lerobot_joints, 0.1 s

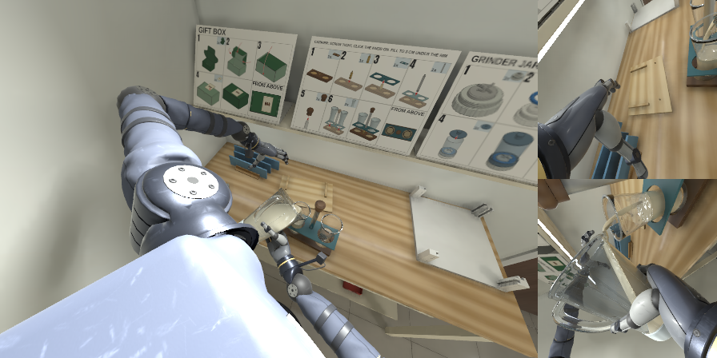R joints 29 0 -101 79 -103 -19 -74, 252 306 213, -14 85 51, 47 51 -72, 96, tips 14 -8 124, 20 111 121, 3 107 125, -13 106 121, -29 106 101. L joints 58 92 -94 89 130 -25 -58, 419 532 185, 0 0 -100, -92 40 0, 96, tips 15 36 106, 21 -130 107, 4 -131 108, -13 -131 105, -31 -124 85. Torso joints 919. Base. Head 55 50. Camera 95 65 776, 37 53 -77, 82 -57 0
{"right_j1.pos": 29.4, "right_j2.pos": 0.2, "right_j3.pos": -100.9, "right_j4.pos": 79.4, "right_j5.pos": -102.7, "right_j6.pos": -18.9, "right_j7.pos": -73.7, "right_grip.pos": 100, "right_thumb_x.pos": 13.7, "right_thumb_y.pos": -8.0, "right_thumb_z.pos": 123.7, "right_index_x.pos": 20.0, "right_index_y.pos": 111.1, "right_index_z.pos": 120.6, "right_middle_x.pos": 2.6, "right_middle_y.pos": 106.9, "right_middle_z.pos": 125.1, "right_ring_x.pos": -13.4, "right_ring_y.pos": 106.0, "right_ring_z.pos": 121.5, "right_little_x.pos": -29.0, "right_little_y.pos": 105.7, "right_little_z.pos": 101.5, "left_j1.pos": 58.3, "left_j2.pos": 91.6, "left_j3.pos": -94.2, "left_j4.pos": 89.4, "left_j5.pos": 130.4, "left_j6.pos": -25.2, "left_j7.pos": -57.7, "left_grip.pos": 100, "left_thumb_x.pos": 14.8, "left_thumb_y.pos": 36.2, "left_thumb_z.pos": 105.8, "left_index_x.pos": 20.7, "left_index_y.pos": -130.1, "left_index_z.pos": 106.9, "left_middle_x.pos": 3.6, "left_middle_y.pos": -130.8, "left_middle_z.pos": 108.0, "left_ring_x.pos": -12.5, "left_ring_y.pos": -130.6, "left_ring_z.pos": 104.5, "left_little_x.pos": -30.7, "left_little_y.pos": -124.1, "left_little_z.pos": 84.6, "t1.pos": 918.7, "forward.pos": 0.0, "left.pos": 0.0, "turn_left.pos": 0.0, "pan.pos": 55.2, "tilt.pos": 49.9}

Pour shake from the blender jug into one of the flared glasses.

{"right_j1.pos": 29.2, "right_j2.pos": 0.3, "right_j3.pos": -100.6, "right_j4.pos": 79.7, "right_j5.pos": -102.4, "right_j6.pos": -18.6, "right_j7.pos": -74.2, "right_grip.pos": 91, "right_thumb_x.pos": 16.0, "right_thumb_y.pos": 38.1, "right_thumb_z.pos": 124.4, "right_index_x.pos": 20.1, "right_index_y.pos": 84.7, "right_index_z.pos": 127.1, "right_middle_x.pos": 3.7, "right_middle_y.pos": 87.6, "right_middle_z.pos": 125.2, "right_ring_x.pos": -12.4, "right_ring_y.pos": 100.5, "right_ring_z.pos": 122.6, "right_little_x.pos": -28.2, "right_little_y.pos": 102.9, "right_little_z.pos": 103.0, "left_j1.pos": 58.2, "left_j2.pos": 91.7, "left_j3.pos": -94.2, "left_j4.pos": 89.6, "left_j5.pos": 130.2, "left_j6.pos": -25.0, "left_j7.pos": -57.5, "left_grip.pos": 100, "left_thumb_x.pos": 15.6, "left_thumb_y.pos": 36.1, "left_thumb_z.pos": 106.0, "left_index_x.pos": 20.7, "left_index_y.pos": -130.1, "left_index_z.pos": 106.9, "left_middle_x.pos": 3.7, "left_middle_y.pos": -131.0, "left_middle_z.pos": 108.2, "left_ring_x.pos": -12.4, "left_ring_y.pos": -130.9, "left_ring_z.pos": 104.0, "left_little_x.pos": -31.0, "left_little_y.pos": -125.0, "left_little_z.pos": 83.3, "t1.pos": 919.1, "forward.pos": 0.0, "left.pos": 0.0, "turn_left.pos": 0.0, "pan.pos": 55.0, "tilt.pos": 49.8}
